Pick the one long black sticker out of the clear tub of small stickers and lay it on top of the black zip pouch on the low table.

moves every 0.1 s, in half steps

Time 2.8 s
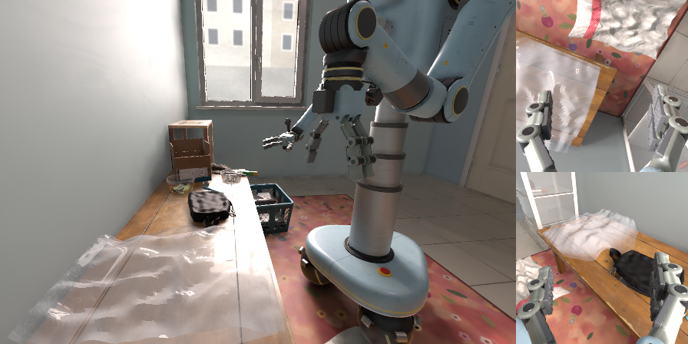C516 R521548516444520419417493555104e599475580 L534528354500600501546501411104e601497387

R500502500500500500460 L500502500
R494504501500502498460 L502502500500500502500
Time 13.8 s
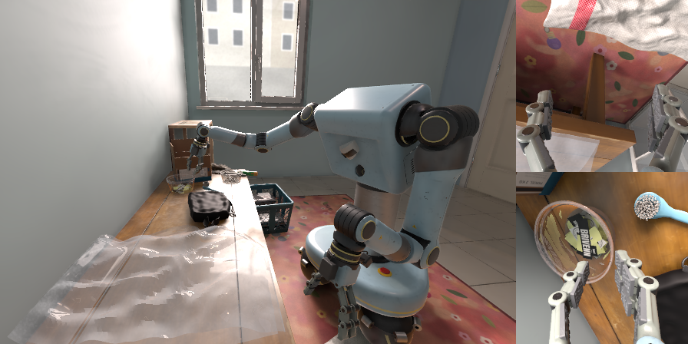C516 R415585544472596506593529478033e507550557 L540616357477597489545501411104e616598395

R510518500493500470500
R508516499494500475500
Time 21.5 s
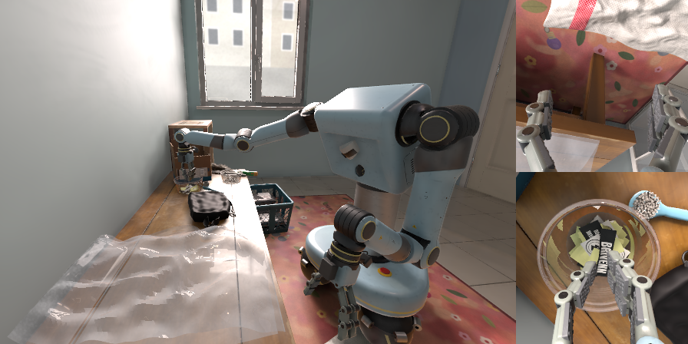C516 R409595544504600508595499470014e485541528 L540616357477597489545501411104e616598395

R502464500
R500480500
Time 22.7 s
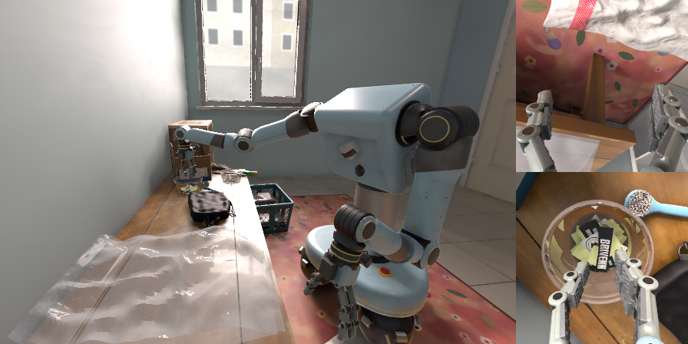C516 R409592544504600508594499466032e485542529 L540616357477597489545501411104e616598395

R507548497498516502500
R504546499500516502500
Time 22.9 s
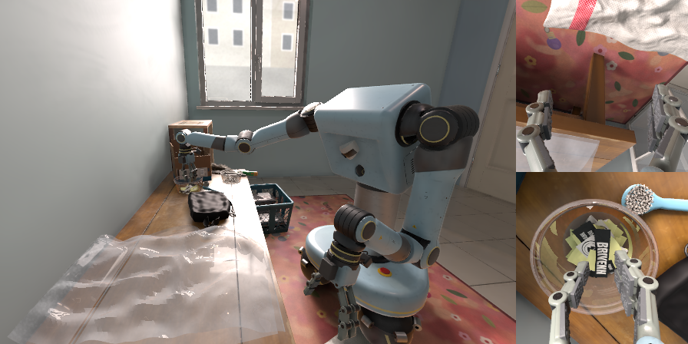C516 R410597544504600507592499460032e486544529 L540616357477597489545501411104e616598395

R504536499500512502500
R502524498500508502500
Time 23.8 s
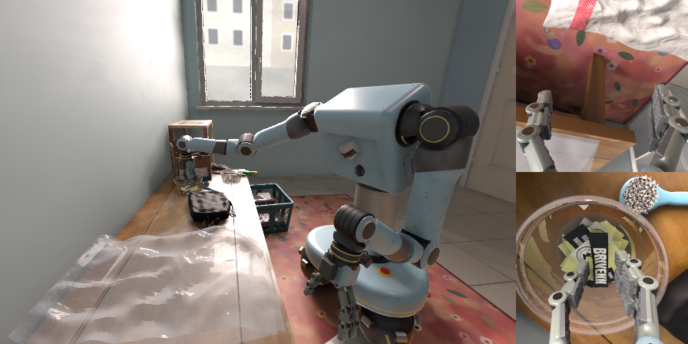C516 R410605543502599510589502455032e488548528 L540616357477597489545501411104e616598395

R498524498508498503500
R500522498
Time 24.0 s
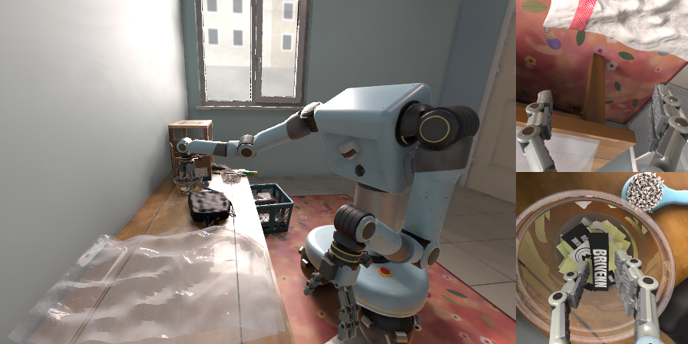C516 R410607543501599513590504456032e488549528 L540616357477597489545501411104e616598395

R500516500
hold
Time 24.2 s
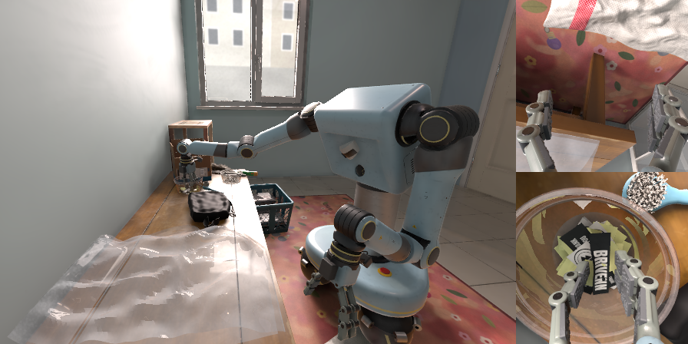C516 R410609543501599513590505456032e489550527 L540616357477597489545501411104e616598395

R500504500500500500481
hold
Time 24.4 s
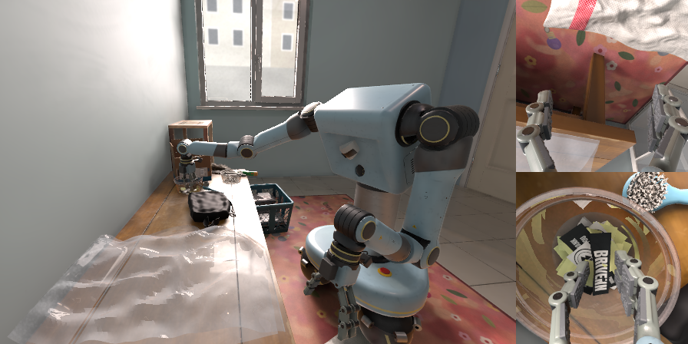C516 R410609543501599513590505456029e488550527 L540616357477597489545501411104e616598395

R500504500
hold
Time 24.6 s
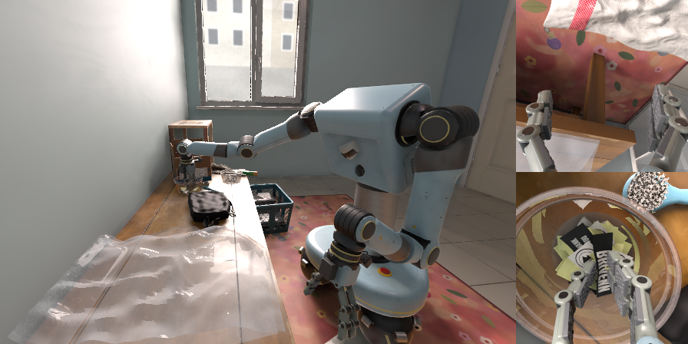C516 R410609543501599513590505456013e488550527 L540616357477597489545501411104e616598395

hold
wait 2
R500500502500500500519
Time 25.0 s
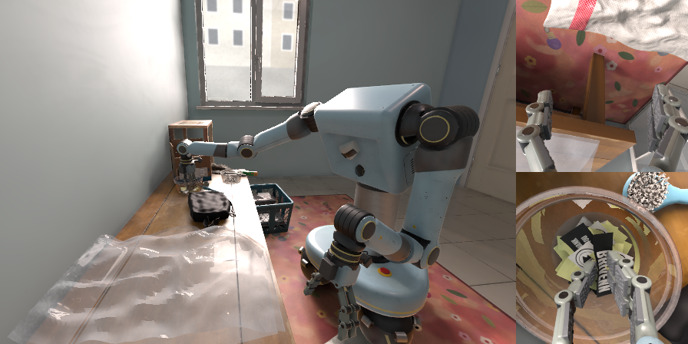C516 R410609543501599513590505456013e488550527 L540616357477597489545501411104e616598395

R500498502
hold
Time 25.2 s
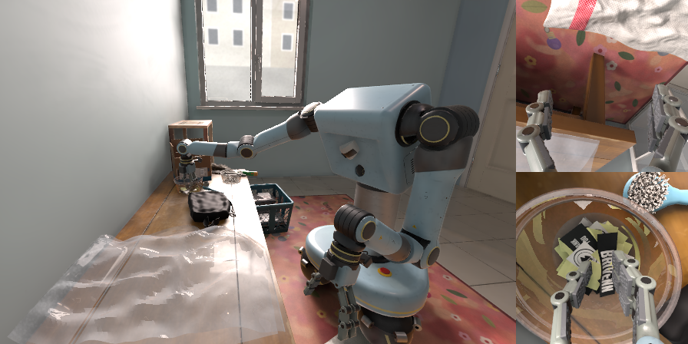C516 R410609543501599513590505456026e488550527 L540616357477597489545501411104e616598395

R500496500
R500492500
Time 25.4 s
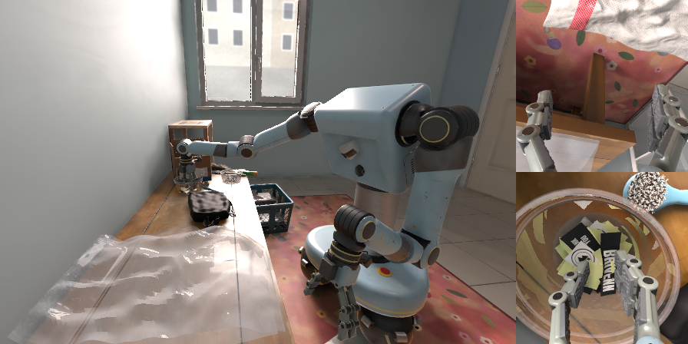C516 R410608543501599513590504456032e488550527 L540616357477597489545501411104e616598395

R500488500
R502482500
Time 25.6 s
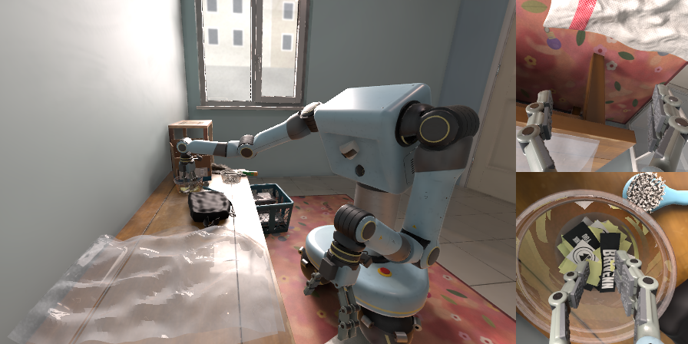C516 R410606543501599513590505456032e488550528 L540616357477597489545501411104e616598395

R502476500
R500478500
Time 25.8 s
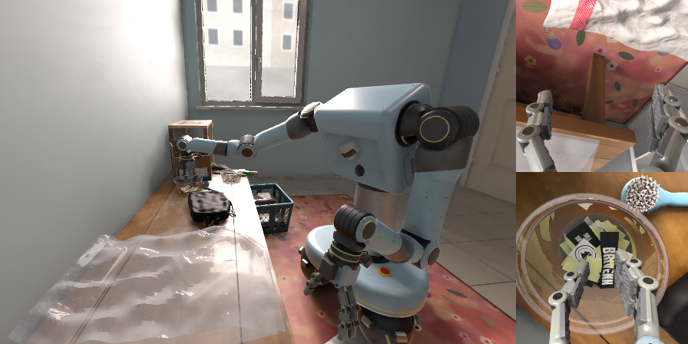C516 R410604543501599513590505456032e489550528 L540616357477597489545501411104e616598395

R500486500
hold
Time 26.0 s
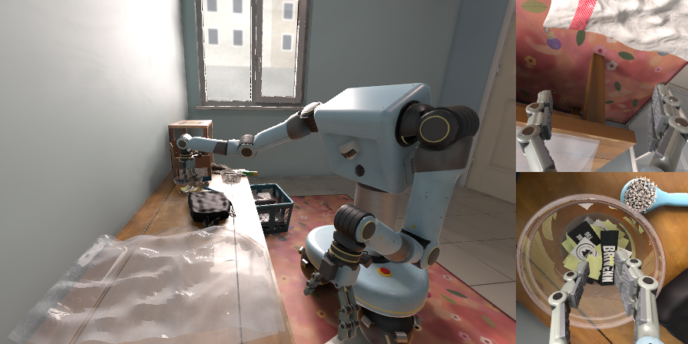C516 R410602543501599513590505456032e489549529 L540616357477597489545501411104e616598395

hold
hold
R506504503500504498495
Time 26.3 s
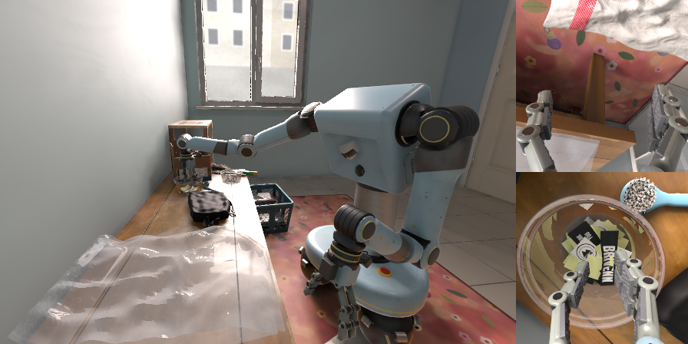C516 R410602543501599513590505456032e489549529 L540616357477597489545501411104e616598395

R511508506498506498500
R515510507498508498500
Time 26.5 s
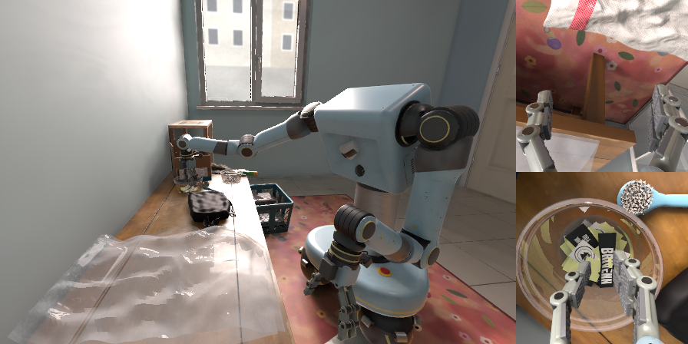C516 R411603544503599512589504454027e489550529 L540616357477597489545501411104e616598395

R515508507498508498500
R509506504
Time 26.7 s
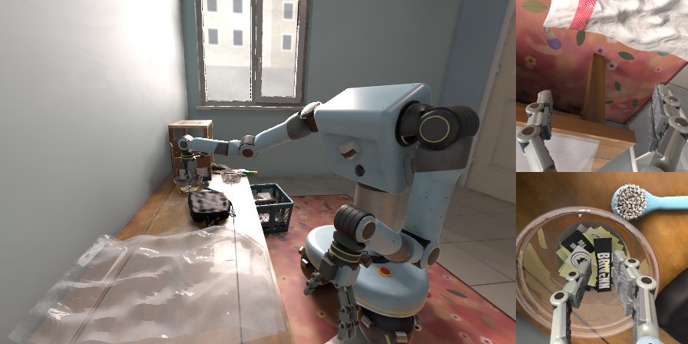C516 R413604544504599512587502451027e490550530 L540616357477597489545501411104e616598395

hold
hold
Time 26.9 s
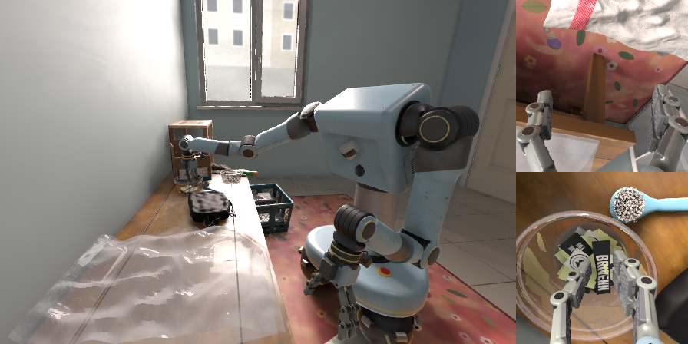C516 R413604544504599512587502451027e490551531 L540616357477597489545501411104e616598395

R500500500
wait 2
R503506505505500497500
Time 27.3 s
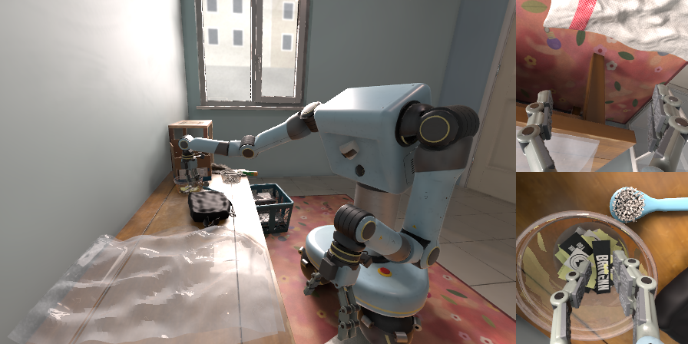C516 R413604545504599512587502451027e490551531 L540616357477597489545501411104e616598395

R504512509509500494500
R505516507509500494500
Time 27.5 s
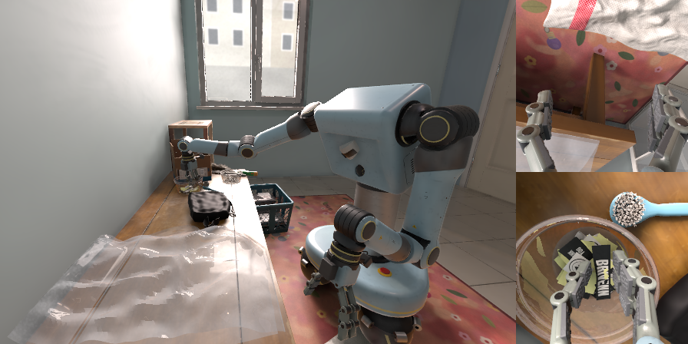C516 R414605546507599516587502451027e489550529 L540616357477597489545501411104e616598395

R503516505507500497500
R502516502
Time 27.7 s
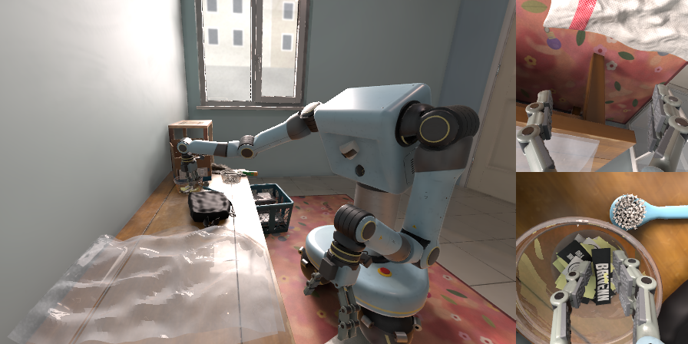C516 R414607546508598518587502451027e489550528 L540616357477597489545501411104e616598395

R500512500
R500506500
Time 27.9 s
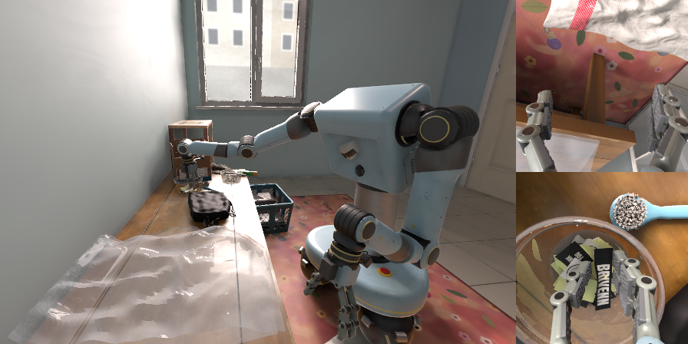C516 R414608546508598518587502451027e489550528 L540616357477597489545501411104e616598395

R500504500500500500490
R500504502500500500490
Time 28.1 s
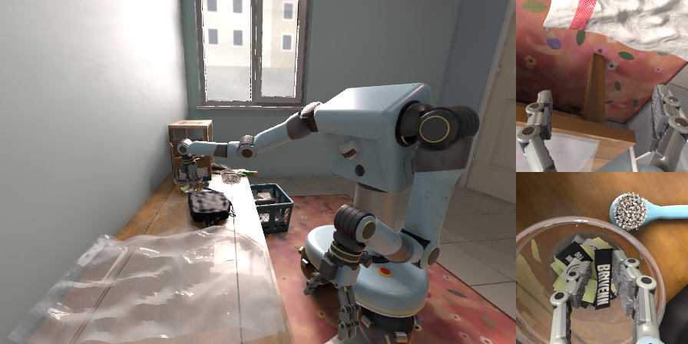C516 R414608546508598518587502451024e489550527 L540616357477597489545501411104e616598395

R498504502500500500490
R498502502500500500494
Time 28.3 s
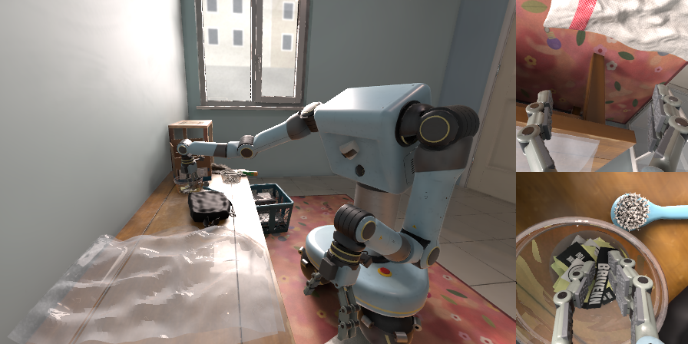C516 R414609546508598518587502451015e488550527 L540616357477597489545501411104e616598395

hold
hold
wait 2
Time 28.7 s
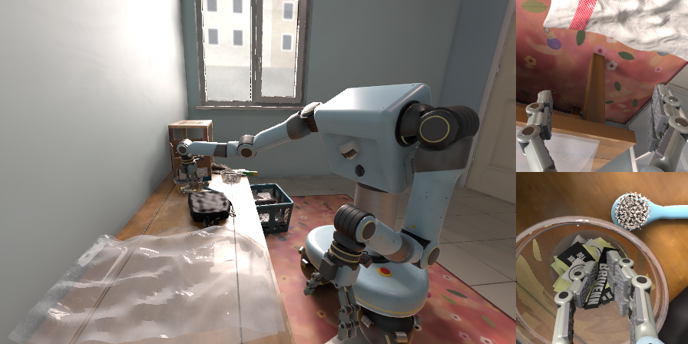C516 R414609546508598518587502451013e488550527 L540616357477597489545501411104e616598395

R500502500500500500493
R500500502500500500493
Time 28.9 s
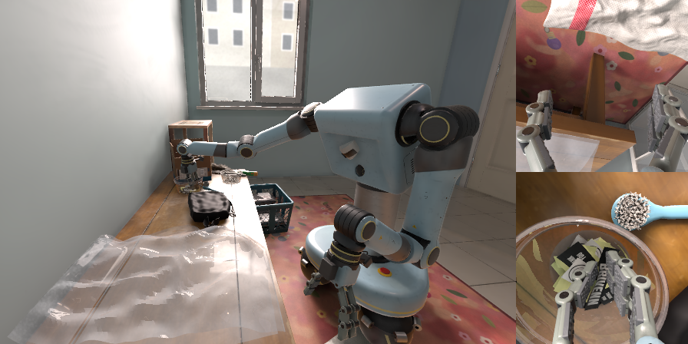C516 R414609546508598518587502451007e488550527 L540616357477597489545501411104e616598395

R498500502
R498500502500500500495
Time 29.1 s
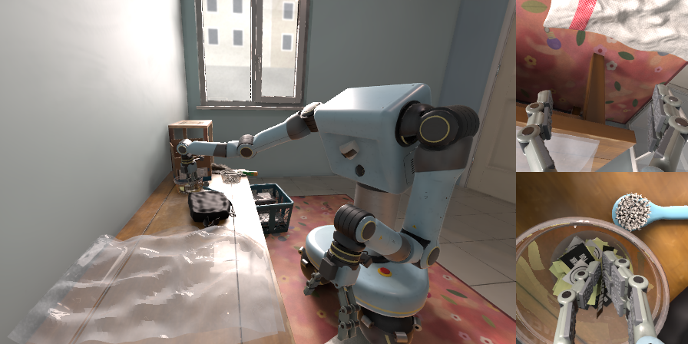C516 R414608546508598518587502451003e488549527 L540616357477597489545501411104e616598395

R498502500
hold
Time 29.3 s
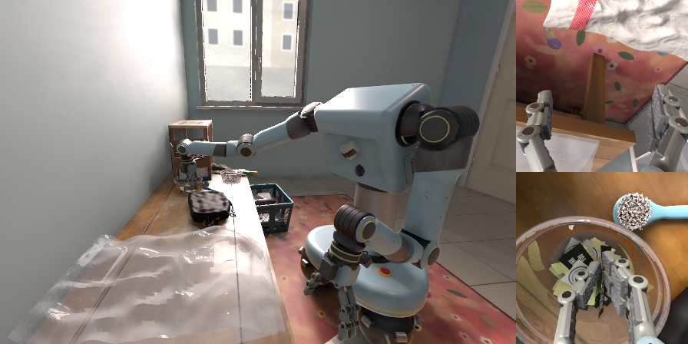C516 R413608546508598518587502451002e487549527 L540616357477597489545501411104e616598395

hold
hold
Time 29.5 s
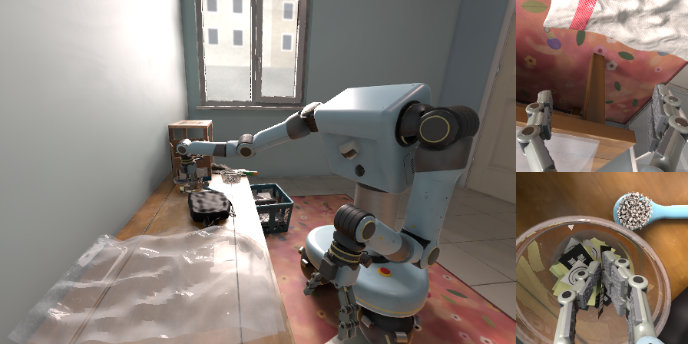C516 R413608546508598518587502451002e487549526 L540616357477597489545501411104e616598395

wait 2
R500494502
R500486502
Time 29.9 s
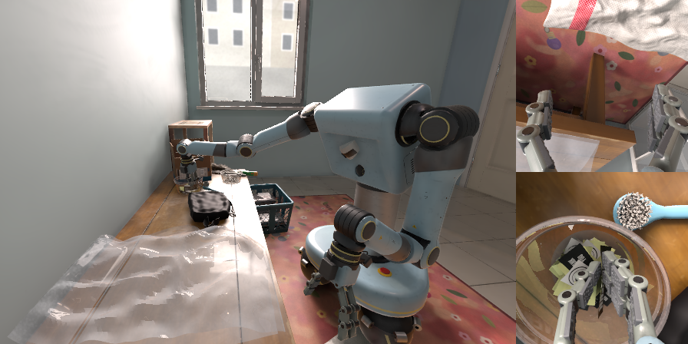C516 R413608546508598518587502451002e487549527 L540616357477597489545501411104e616598395

R500478502
R500472502
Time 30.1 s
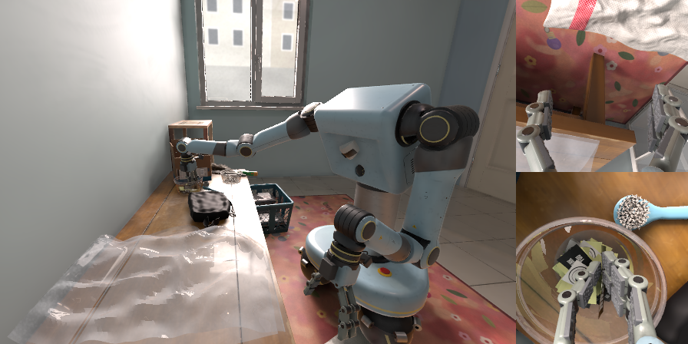C516 R413605547508598518587502451002e488548527 L540616357477597489545501411104e616598395

R498458502
R498442502
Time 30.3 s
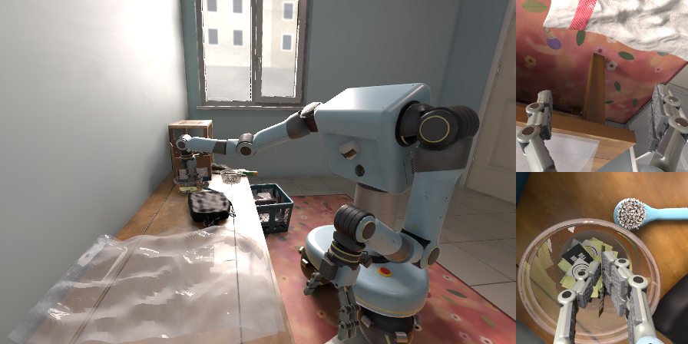C516 R413601547508598518587502451002e487547528 L540616357477597489545501411104e616598395

R498436502
R498440502
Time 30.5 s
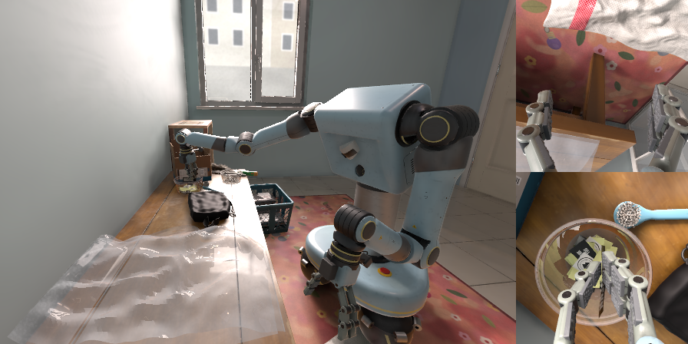C516 R412594547508598518587502451002e487546529 L540616357477597489545501411104e616598395

R500456502
R500472502
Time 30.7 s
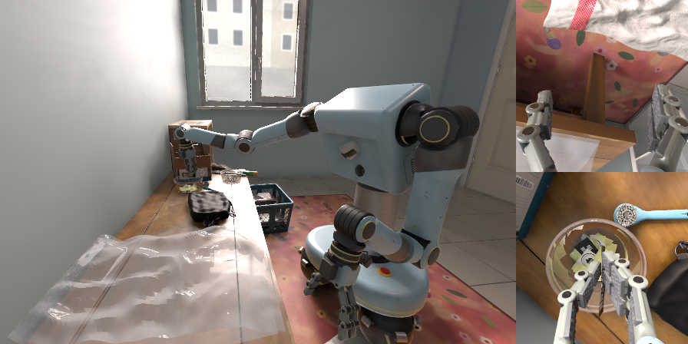C516 R412588547508598518587502451002e486544529 L540616357477597489545501411104e616598395

R500488502
hold
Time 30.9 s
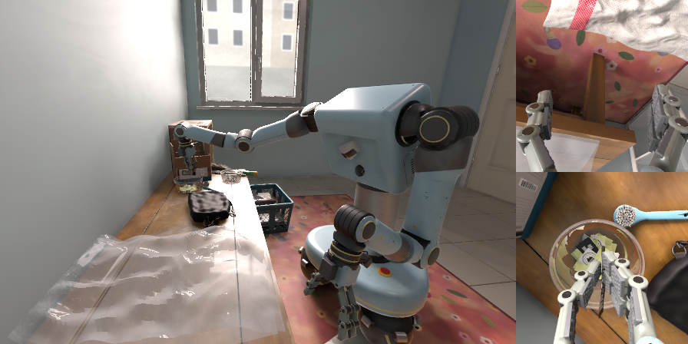C516 R412587547508598518587502451002e486543529 L540616357477597489545501411104e616598395

R500500500500500502500
hold
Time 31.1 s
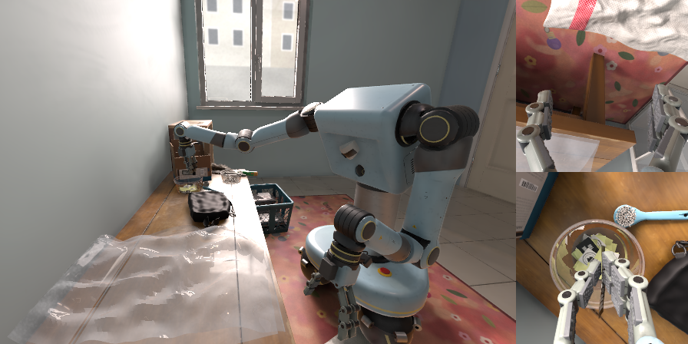C516 R412586547508598518587502451002e486543529 L540616357477597489545501411104e616598395

hold
R502500498500506500500
